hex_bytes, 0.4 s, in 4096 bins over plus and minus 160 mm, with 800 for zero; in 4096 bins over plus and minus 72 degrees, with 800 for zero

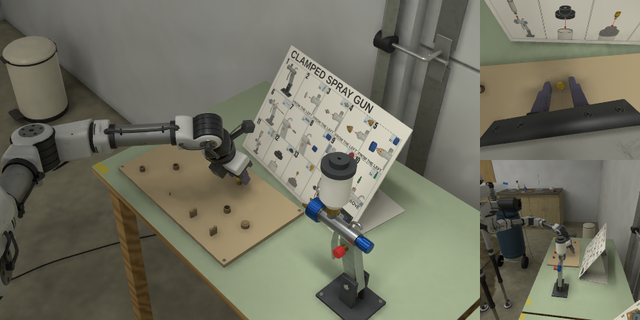R -8 1002 1109, 29 89 35, 76 0 -65, 34. Base. Camera 1030, 0 65 76, 100 1 0

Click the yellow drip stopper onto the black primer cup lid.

800800800800800800FF9800800800
